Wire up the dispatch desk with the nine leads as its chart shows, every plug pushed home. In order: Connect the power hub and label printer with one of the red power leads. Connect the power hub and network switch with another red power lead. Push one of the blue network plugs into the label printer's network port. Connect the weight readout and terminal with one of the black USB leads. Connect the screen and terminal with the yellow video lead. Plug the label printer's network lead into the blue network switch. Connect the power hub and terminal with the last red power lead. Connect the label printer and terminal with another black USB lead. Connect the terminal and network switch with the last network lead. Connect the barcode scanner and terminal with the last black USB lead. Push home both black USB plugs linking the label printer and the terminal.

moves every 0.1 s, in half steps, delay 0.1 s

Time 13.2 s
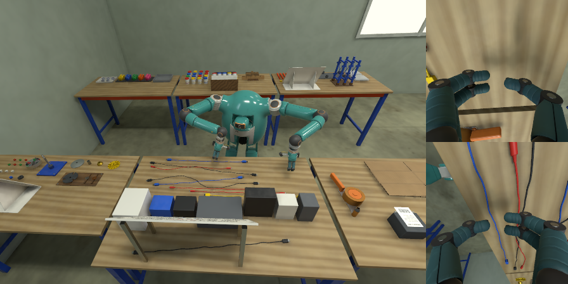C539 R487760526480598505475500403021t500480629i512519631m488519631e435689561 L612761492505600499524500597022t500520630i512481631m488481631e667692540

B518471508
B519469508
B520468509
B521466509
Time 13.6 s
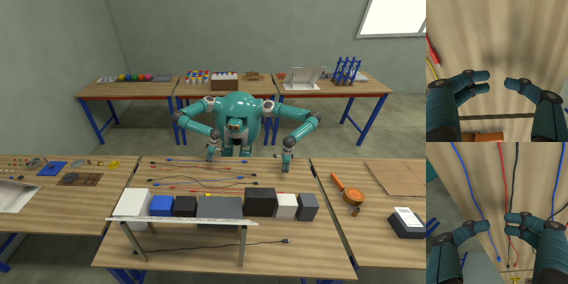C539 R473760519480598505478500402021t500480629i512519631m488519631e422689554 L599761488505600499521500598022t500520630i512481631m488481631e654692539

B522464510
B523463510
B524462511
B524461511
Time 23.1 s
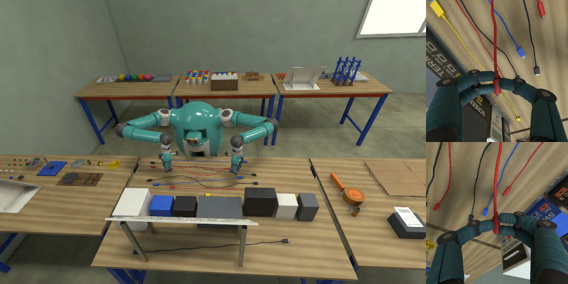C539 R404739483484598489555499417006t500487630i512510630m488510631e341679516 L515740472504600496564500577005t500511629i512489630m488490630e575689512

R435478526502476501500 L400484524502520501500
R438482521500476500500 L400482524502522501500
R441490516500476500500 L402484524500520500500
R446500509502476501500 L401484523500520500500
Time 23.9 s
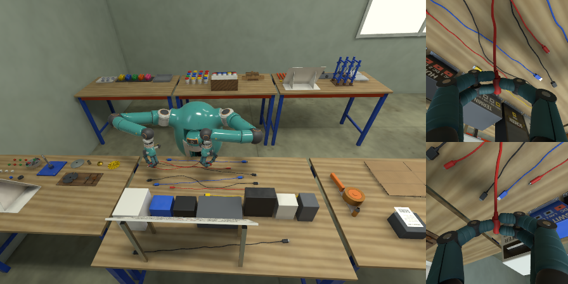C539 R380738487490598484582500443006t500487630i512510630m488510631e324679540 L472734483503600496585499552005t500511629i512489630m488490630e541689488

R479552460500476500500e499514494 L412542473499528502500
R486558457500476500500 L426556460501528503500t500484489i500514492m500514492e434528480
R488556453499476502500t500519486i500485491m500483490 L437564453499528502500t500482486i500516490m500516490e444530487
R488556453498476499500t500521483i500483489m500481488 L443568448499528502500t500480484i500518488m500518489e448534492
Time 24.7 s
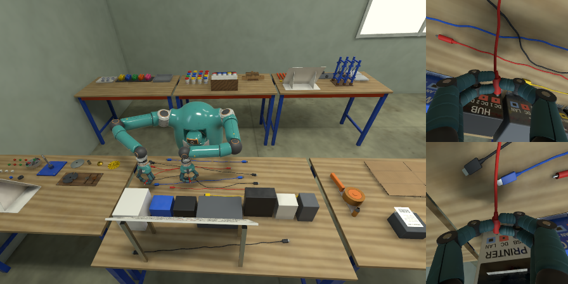C539 R373762468496598482597500476006t500487630i512510630m488510631e326689533 L441758466501600496599499513005t500511628i512489630m488490630e512703482

R490538457498482499500t500518487i500486492m500484490 L462556453497524501500
R491530463500486500500t500517487i500487492 L470544458497520501500
R494522472500488500500m500485490 L479532467499516502500
R498512482 L487520479499510502500t500480484m500518489
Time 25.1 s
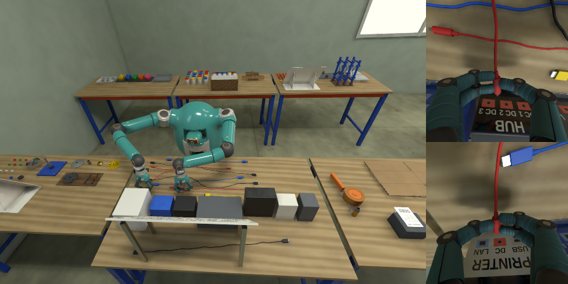C539 R371769460498598482599500488006t500487630i512510630m488510631e328694528 L433769456500600495600499496005t500511628i512489630m488490630e503708484

R499506490499496502500 L495510489t500483487i500515490m500515491
L497504493499502502500t500485489i500513492m500513492
R500502500498500499500
hold
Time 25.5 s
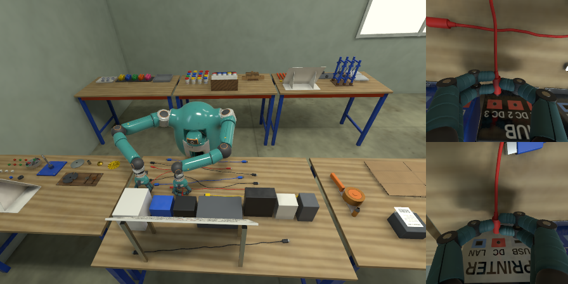C539 R371770458498598481600500491006t500487630i512510630m488510631e328694528 L431772454499600495600500492005t500511629i512489630m488490630e502708484

R500500500500500500500 L500500500498500499500
hold
hold
R499500494500498500500 L501500496500506500500
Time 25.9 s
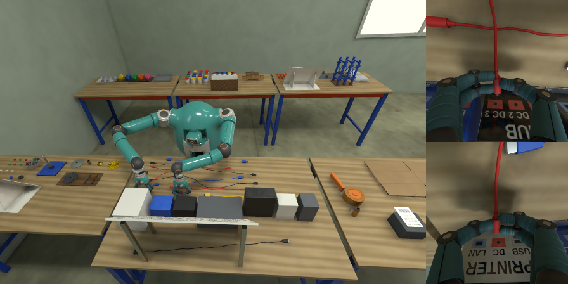C539 R370771458498598481600500491006t500487630i512510630m488510631e328694528 L431772454500600495600500492005t500511629i512489630m488490630e501708484

R501500488 L501500488500514500500
R501500484500496500500 L498500484500516500500
R501500484500494500500 L497498483500514500500
R498498484 L497498486
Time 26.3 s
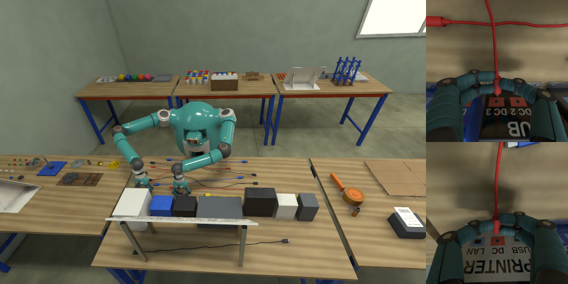C539 R371771455499598481600500494006t500487630i512510630m488510631e329695526 L431772451499600495599500483005t500511629i512489630m488490630e500708484

R499498487500498500500 L499500490
R501500488 L500500493
R499500490 L499500494
R500500493 L499500494
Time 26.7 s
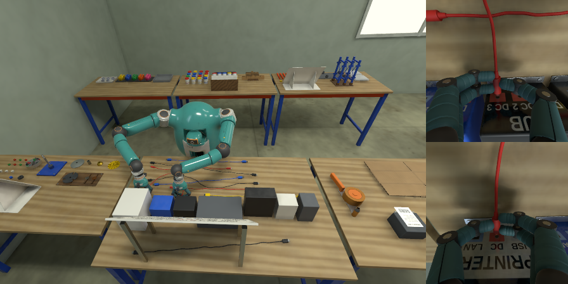C539 R371771453499598481600500495006t500487630i512510630m488510631e330696525 L431772449499600495598500481005t500511629i512489630m488490630e499708484

R499500494 L499500494
R499500494 L501500496
R499500494 L500500493
R499500494
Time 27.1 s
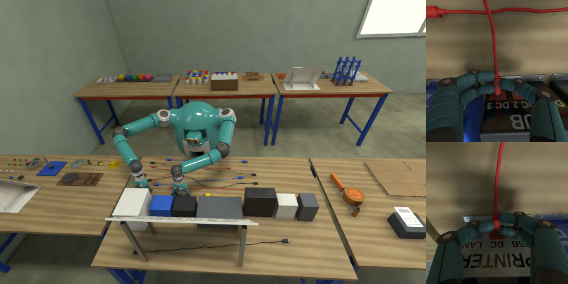C539 R370771451499598481600500495006t500487630i512510630m488510631e331696524 L431772448499600495598500481005t500511629i512489630m488490630e498708484

R500500493 Lt500483488i500515491m500515492
Rt500519486i500485491m500483489 Lt500481486i500517489m500517490
Rt500521483i500483489m500481487 L501500496t500479483i500518487m500518488
Rt500523481i500482488m500480486
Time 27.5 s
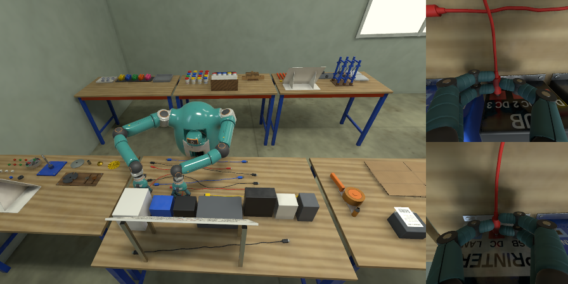C539 R370771451499598481600500495006t500487630i512510630m488510631e331696524 L431772448499600495598500481005t500511629i512489630m488490630e498708484

Li500518488
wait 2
R500500493 L500500493
R499500490 L499500490
R499498487 L499500487
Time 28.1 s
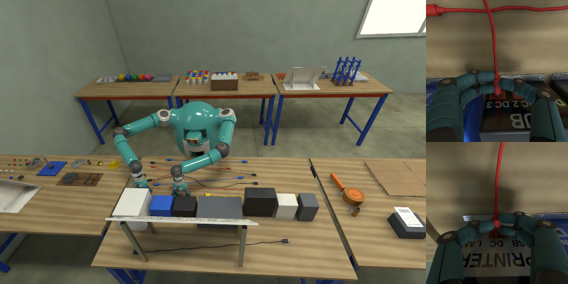C539 R370771451499598481600500495006t500487630i512510630m488510631e331696523 L431772448499600495598500481005t500511629i512489630m488490630e498708485

R498498484 L500500486500502500500
R499500483 L500500486
R499500483 L499500483
R498498482498500499500 L499500480
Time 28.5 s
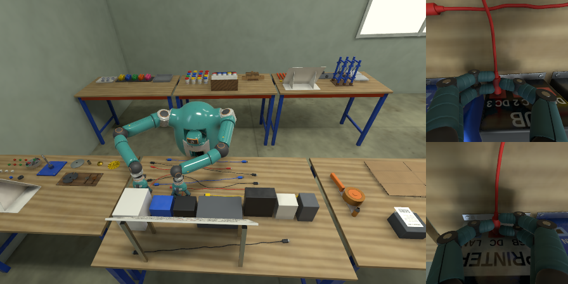C539 R370771450499598481600500495006t500487630i512510630m488510631e332697523 L431772447499600495598500480005t500511629i512489630m488490630e497708485

R499498480 L499500480
R498500477 L499500480
L498500484
L500500486
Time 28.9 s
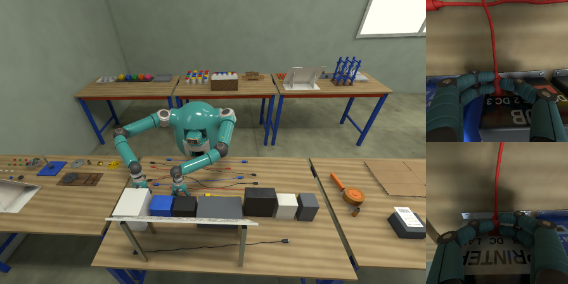C539 R370771449499598481600500495006t500487630i512510630m488510631e332697522 L431772446499600495598500480005t500511629i512489630m488490630e496708485

hold
R499498490 L501500491
R499498497 L501500498
R500500500 L502500501
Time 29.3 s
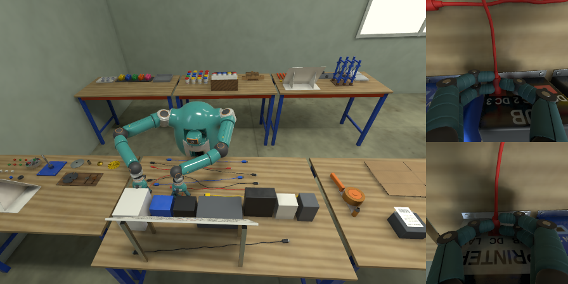C539 R370771449500598481600500495006t500487630i512510630m488510631e332697523 L431772446499600495598500480005t500511629i512489630m488490630e497708485

R502500501 L501500503
hold
Lt500482486i500516490m500516490
Rt500520484i500484490m500482488 Lt500485489i500513492m500513492
Rt500517487i500487492m500485490
Rm500485491 Lt500483488i500515491m500515491
Lt500481486i500517490m500517490
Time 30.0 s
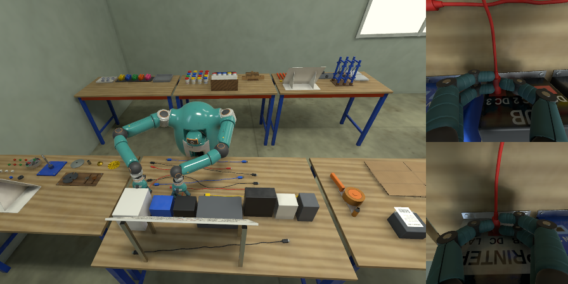C539 R370771449500598481600499495006t500487630i512510630m488510631e332697523 L431772446499600495598500480005t500511629i512489630m488490630e497708485

R501498503t500518486i500486492m500484490 Lt500479484i500518488m500518488
Rt500520484i500484490m500482488
Rt500517488i500487493m500486491 Lt500484488i500514491m500514491
Rt500506497i500495498m500495498 Lt500494497i500505498m500505498
R500500500t500499500i500501500m500501500 Lt500501500i500499500m500499500
R500500500t500498500i500502500m500502500 Lt500502500i500498500m500498500
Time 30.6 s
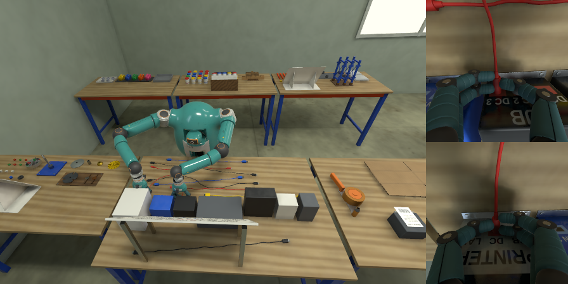C539 R370770449500598481600499495007t500486630i512511631m488510631e332697523 L431771446499600495598500480007t500512629i512488631m488489630e497708485

Rt500497500i500503500m500504500 Lt500503500i500497500m500497500
R497500501t500496500i500504500m500505500 Lt500504500i500496500m500496500
R497498501t500493500i500507500m500508500 L500498500t500507500i500494500m500493500
R499488504t500495499i500505500 L501486503
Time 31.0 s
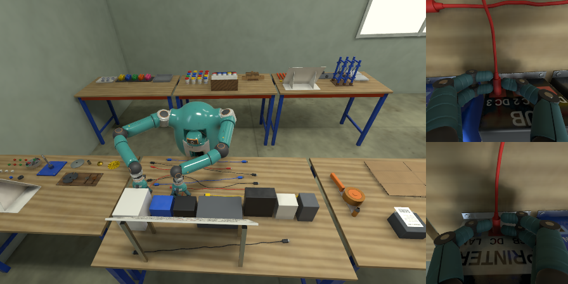C539 R370770449500598481600500495020t500480630i512517630m488517631e332697523 L431771447499600495598500480019t500519629i512483630m488483630e497708485

R502476511500502500500t500498499 L503474509500498500500t500503500
R513462531502510501500m500501499 L517462526500490500500m500499500e532474492
R526458548503518499500i500501500 L532456538500480500500
R534468547503526499500e496474509 L550466536500472500500
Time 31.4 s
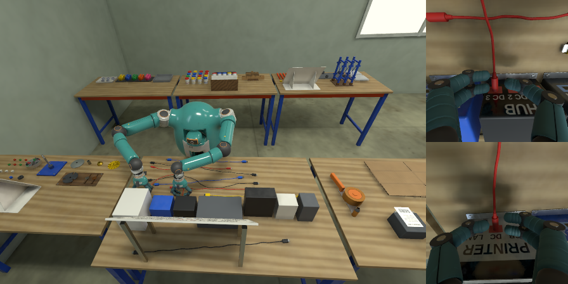C539 R373763456498598482599499488022t500479629i512519631m488519630e330692526 L434764452500600494599500488022t500520629i512481630m488481630e504703483

R536484536503530499500 L565484529500470500500
R532494524503532499500 L580496517502468501500
R526498512503532499500 L593500509503466499500
R523500508503532499500 L597500507503464499500
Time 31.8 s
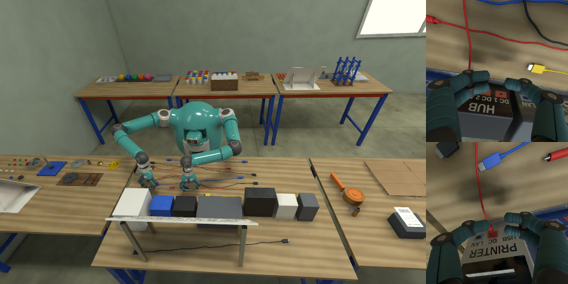C539 R379761461495599484594499465022t500479629i512519631m488519630e331691524 L451762456501600494599500512022t500520629i512481630m488481630e522703483

R527500511503532499500 L595500508500464500500
R527500511503534499500 L597500509500466500500e588492520
R528500509504534498500 L595498508501466498500
R528500509504534498500 L597500507503464499500
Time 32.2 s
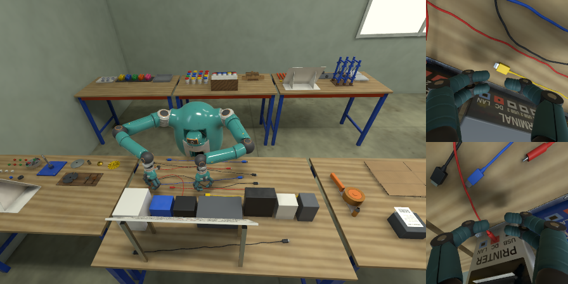C539 R385761464492599488582499443022t500479629i512519631m488519630e334692520 L472762457502600495593500538022t500520629i512481630m488481630e541702487

R528498509503532499500 L597500507502464501500
R527500511501532498500 L597500509500466500500
R527500511501534498500 L597500509500466500500
R525500509501534498500e516496484 L597500507500466500500
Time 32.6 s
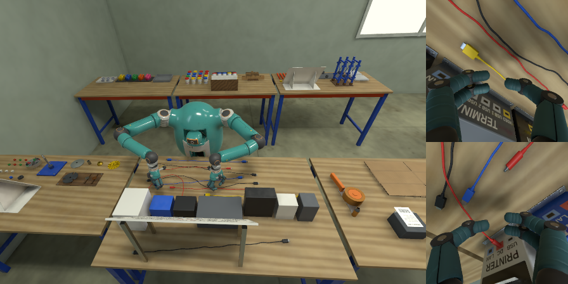C539 R391761466491599492565500424022t500479629i512519631m488519630e337692516 L494762459503600495579501561022t500520629i512481630m488481630e559701496

R528500509502532497500 L597500507501466498500
R528500509502532497500 L595500508501464498500
R527500511501534498500 L595500508500464500500e555478554
R527500511501534498500 L597500507500466500500
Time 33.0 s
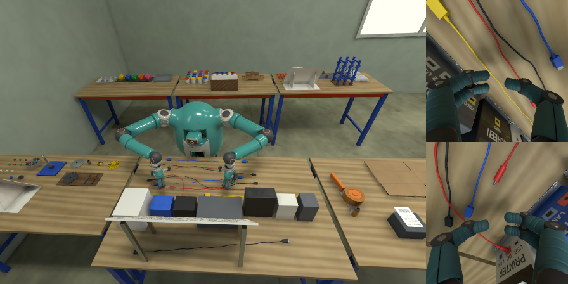C539 R397761468491599495544500410022t500479629i512519631m488519630e341692513 L515762460504600496560500580022t500520629i512481630m488481630e572698507

R527500511502532497500 L598500508502466501500
R525500509502532497500 L597500507500464500500
R522502507501534498500 L595500508500464500500
R518502505499534497500 L587500507500466500500
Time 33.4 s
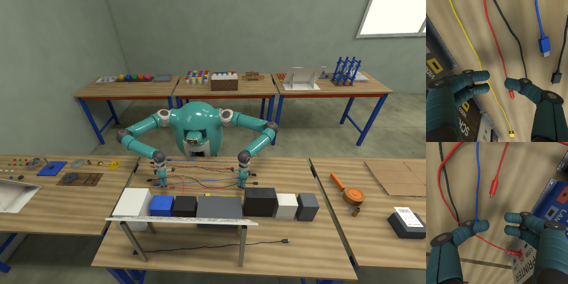C539 R403761470492600499517500401022t500479629i512519631m488519630e344693511 L538762462504600498534500594022t500520629i512481630m488481630e582694519

R519506508499532497500 L575504507500466500500
R528518512499528497500 L567516504500472500500
R539530514501524498500 L562530505501478498500
R536536514501520498500 L548538503501482498500
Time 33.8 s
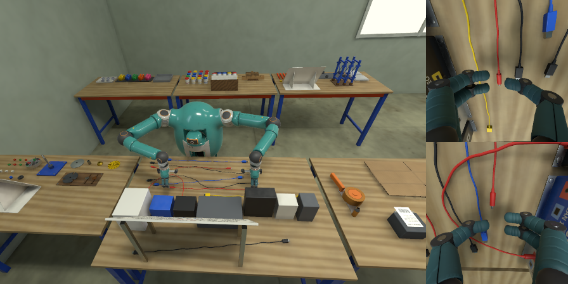C539 R410766473494600500497500400022t500479629i512519631m488519630e347696508 L552766463505600500515500599022t500520629i512481630m488481630e586692526

R527534511499516497500 L532536502500484500500
R516524506499510497500 L518524502498490499500
R508512503500504500500 L507512500498494499500
R502504501
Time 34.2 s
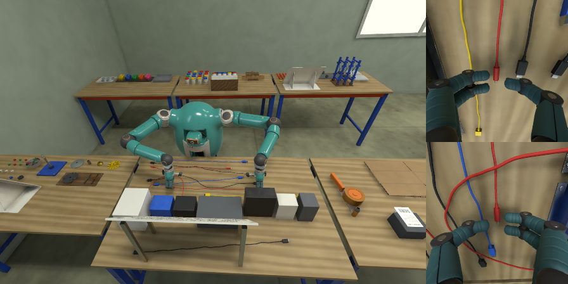C539 R413770474495600501490500401022t500479629i512519631m488519630e349700506 L556771463505600499507500600022t500520629i512481630m488481630e587693528

R500502500 L500504500
hold
hold
hold
R500508500 L504504501
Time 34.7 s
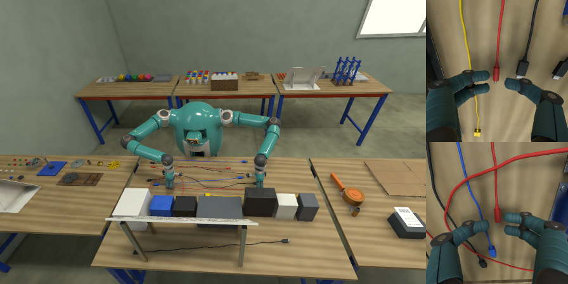C539 R413770474495600501490500400022t500479629i512519631m488519630e349700506 L556771463505600499508500600022t500520629i512481630m488481630e586694528

R500518500 L508512498
R500528500e503508499 L514520497500502500500
R499532497 L514522497
R498530499 L511526498500502500500
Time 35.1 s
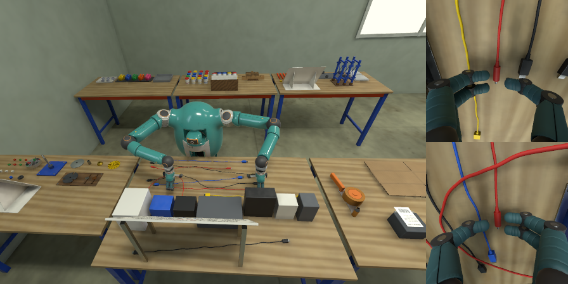C539 R413776474495600500490500400022t500479629i512519631m488519630e350702506 L558775463505600499508500600022t500520629i512481630m488481630e587695528

R499526502501498498500 L506528499
R500516500 L496522499
R500510500 L486514500
L482508502
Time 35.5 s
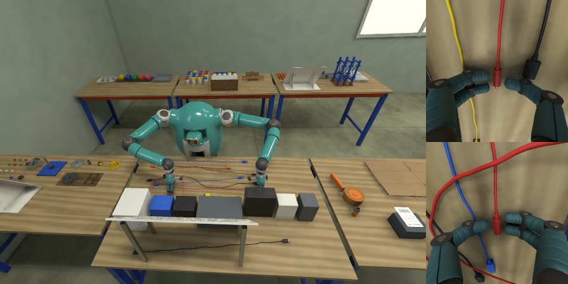C539 R413780474496600501491500400022t500479629i512519630m488519630e350704506 L557780462505600499509500600022t500520629i512481630m488481630e586697527

L483504503
L492504502
L500506500t500500501
R500502500i500500501 L503506499500500500500e498494496
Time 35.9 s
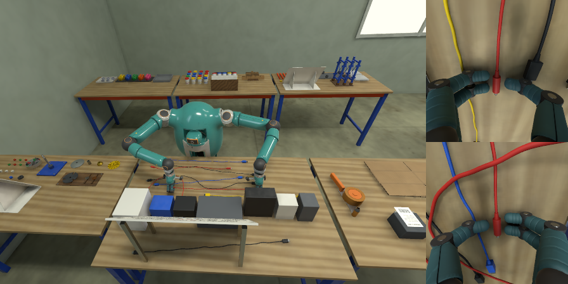C539 R413780474496600501491500400023t500479629i512519630m488519630e350704506 L556780463505600500509500600022t500520629i512481630m488481630e586698526

hold
hold
hold
Rt500504500i500497501m500496500 Lt500496500i500504500m500504500
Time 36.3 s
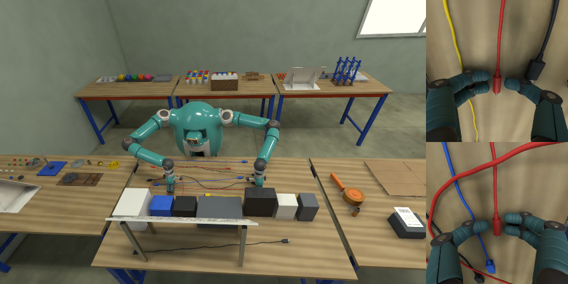C539 R413780474496600501491500400022t500479629i512519630m488519630e350704506 L556780463505600500509499600022t500519629i512481630m488481630e586697526

R499502502t500505500i500496501 L497502501t500495500i500505500m500505500
Rt500505500m500496500
Rt500504500i500496500m500495500 Lt500497500i500504501m500505500
Rt500503500i500496500 Lt500497500i500504501m500505500
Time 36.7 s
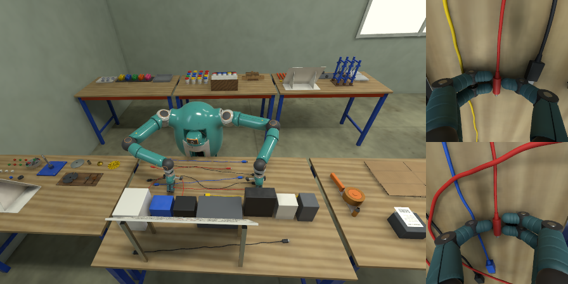C539 R413780474496600501491500400011t500485629i512514630m488513630e350704506 L556780463505600500509500600011t500514630i512486630m488487631e586697526

Rt500503500i500496501m500495500 Lt500497500i500504500m500505500
Rt500498500i500499501m500501500 Lt500501500i500500501m500501500
Rt500507495i500495497m500494496 Lt500493495i500506497m500506496
Rt500516489i500488493m500487492 Lt500484488i500513492m500513491
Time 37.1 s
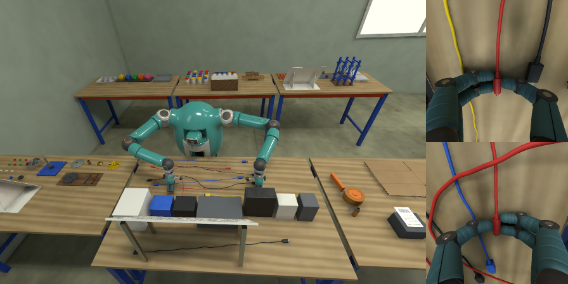C539 R413780474496600501491500400009t500486629i512512630m488512630e350704506 L556780463505600500509500600009t500514629i512488630m488489631e586697526

Rt500522484i500483489m500482489 Lt500478483i500518488m500518488
Rt500519486 Lt500482486i500516490m500516490
Rt500519486i500482489m500482489 Lt500484489i500514492m500515492
R498500499t500517489i500484491m500484491 Lt500486491i500513493m500513493
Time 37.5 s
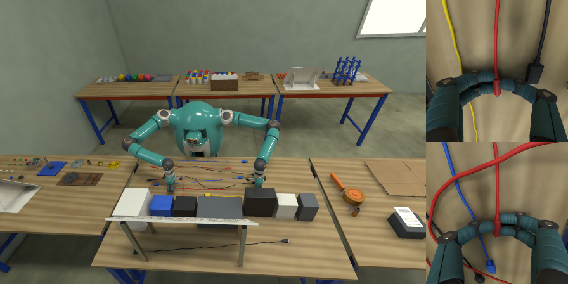C539 R413780474496600501491500400005t500489627i512512629m488511629e350704506 L556780463505600500509500600005t500511628i512489629m488489629e586697526

Rt500514492i500487494m500487494 Lm500514493
Rt500513492 Lt500485491
Rm500487492
L500498500
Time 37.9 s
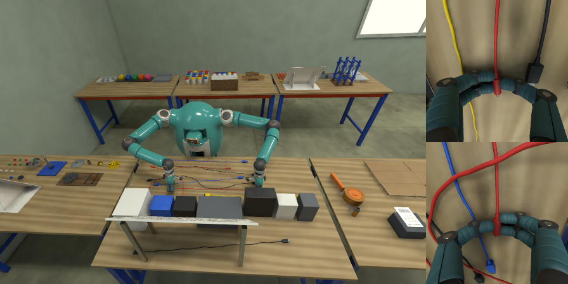C539 R412780474496600501491500400006t500488628i512512630m488511630e350704506 L556780463505600500509500600005t500511628i512489630m488490630e586697526

R500494500 L500490500
R499482502 L497478501
R498458503500496500500 L487446506499508502500
R496438507500488500500 L473416511497516501500
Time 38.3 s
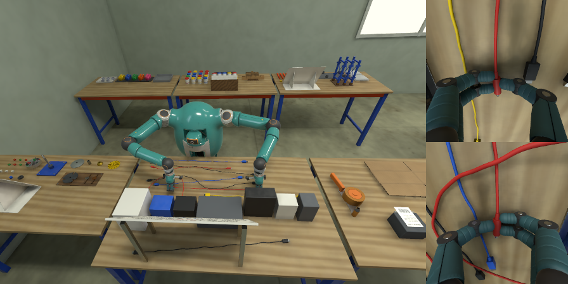C539 R412776474495600501492501400006t500488628i512512630m488511630e349702507 L555774463505600499511500599005t500511628i512489630m488490630e586694527

R491424513500478500500 L460404517496522499500
R485424519500472500500 L448410521496524502500t500484489i500515492m500515491
R483422522500470500500 L438420524496526502500t500482487i500517491m500517490
R481426526500470500500e477452523 L429434527496526502500t500480485i500518489m500519488
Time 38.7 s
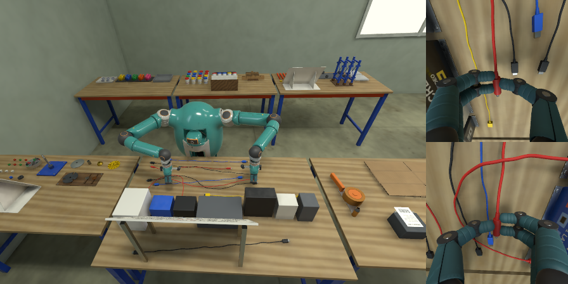C539 R409757479495600499514500401006t500488628i512512630m488510630e344693510 L542753468503600494531505595005t500511628i512490630m488490630e587687530

R479438527502468501500 L420450531494528501500
R479450527502468501500 L415462534495532504500
R479460527501470498500 L408468537495534504500t500482488i500516491m500516491
R478464529501470498500 L403470537495532504500t500483489i500515492m500515492
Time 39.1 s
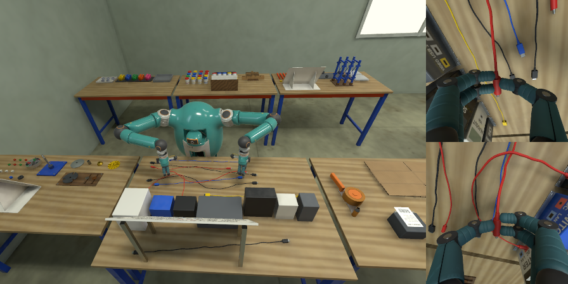C539 R405747484496600498534500406006t500488628i512512630m488510630e339686516 L526745475500599489550509586005t500511628i512490630m488490630e585685527

R474468531502470501500 L401472537495530504500t500484490i500514492e475500455
R473470533502468501500 L401472537497530505500e469500448
R476470532500468500500i500486491 L401472540497532505500e463500444
R476472529500470500500 L401472537496532507500
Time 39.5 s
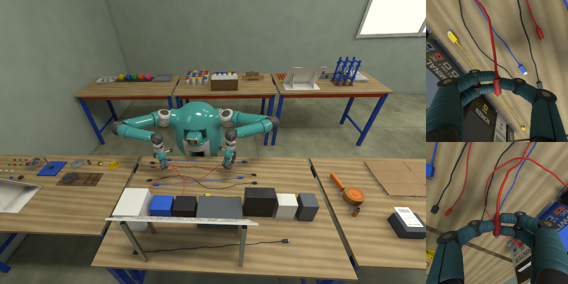C539 R399739492496600497558499418006t500488628i512512630m488510630e333682524 L501738484493599486571515569005t500511629i512490630m488490630e578685516

R479478524502470501500 L402476536496532507500
R481484518503470499500 L401480530497532505500
R484490509501470498500 L402492514497534505500
R488498499500470500500 L404508496497534508500
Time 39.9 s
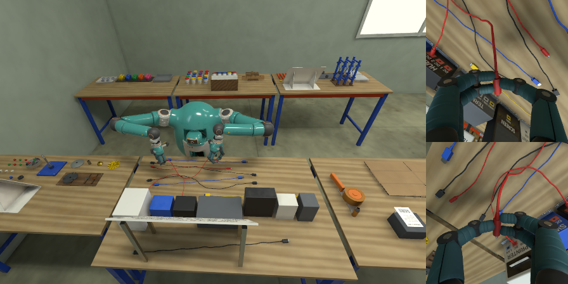C539 R395736495497600496575500434006t500488628i512511630m488510630e329680530 L480735489486598485585520549005t500511629i512490630m488490631e564687501

R494508487502468501500 L414530474497532508500
R501518474502468501500 L423548453497528508500
R509534458500470500500 L433560438498526506500t500483488i500515491m500516491e452544468
R513546444498472499500 L439564433498526506500t500481486i500517489m500518489
